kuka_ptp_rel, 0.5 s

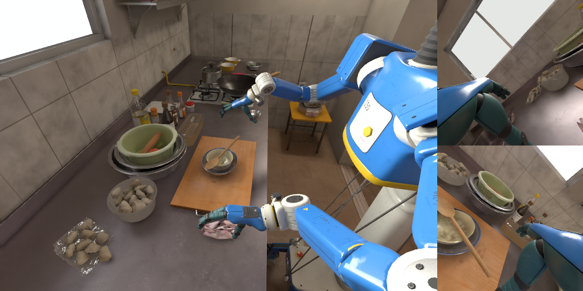R joints 15 47 -14 120 28 -85 41, 540 -281 196, 1 -1 -100, 99 -14 1, 96, tips 15 -36 107, 21 130 108, 4 131 109. L joints 47 77 -90 128 -25 -76 119, 526 291 173, 58 11 -81, -79 -16 -59, 96, tips 15 13 123, 22 -106 124, 4 -106 125. Torso joints 770. Base. Camera 460 636 734, 15 -79 -60, -98 -19 0

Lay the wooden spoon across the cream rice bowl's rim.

R: PTP_REL {A1 -13.94, A2 9.19, A3 15.72, A4 2.15, A5 14.18, A6 11.64, A7 -12.75}
L: PTP_REL {A1 0.04, A2 -0.07, A3 0.01, A4 -0.16, A5 0.08, A6 0.11, A7 0.01}
